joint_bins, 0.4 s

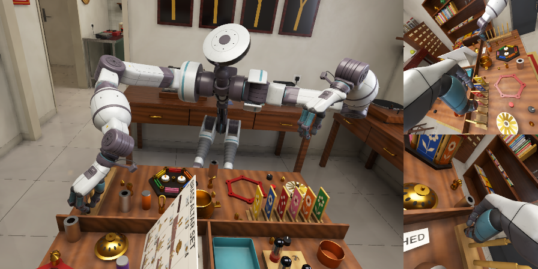R joints -36 143 55 81 67 -70 79, 931 -335 815, -10 -18 -98, 86 -51 0, 4, tips 23 46 153, 31 71 152, 5 71 152. L joints 131 81 -64 111 110 -82 -10, 617 399 1094, 0 0 -100, -71 70 0, 38, tips 21 -29 153, 30 -87 155, 5 -87 155. Torso joints 271. Base. Camera 1547 155 1475, -88 -15 -44, -21 97 8

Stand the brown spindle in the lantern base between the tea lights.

139 123 134 133 134 121 114 0 127 129 128 128 124 128 128 127 128 128 128 128 128 128 128 128 82 128 128 128 128 128 128 128 128 128 128 128 128 128
